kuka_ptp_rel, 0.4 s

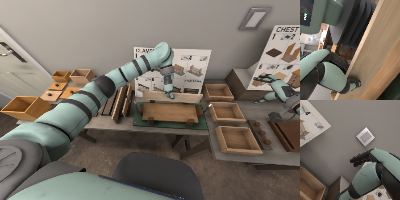R joints 1 68 10 127 50 -47 50, 493 -361 218, 57 8 -82, 81 11 58, 81, tips 13 -10 103, 18 89 104, 3 90 105. L joints 73 22 -47 70 150 -127 -73, 455 -17 142, 5 -37 -93, 99 14 -1, 4, tips 14 -28 104, 19 -44 106, 4 -45 105. Torso joints 253. Base. Head 12 48. Camera 128 14 549, 56 14 -81, 21 -98 -3

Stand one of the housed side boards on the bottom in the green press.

R: PTP_REL {A1 -0.07, A2 0.00, A3 0.06, A4 0.01, A5 0.01, A6 0.04, A7 -0.02}
L: PTP_REL {A1 -3.81, A2 -2.73, A3 1.28, A4 -4.19, A5 -6.15, A6 0.71, A7 -6.74}
L: GRIP(0.0)
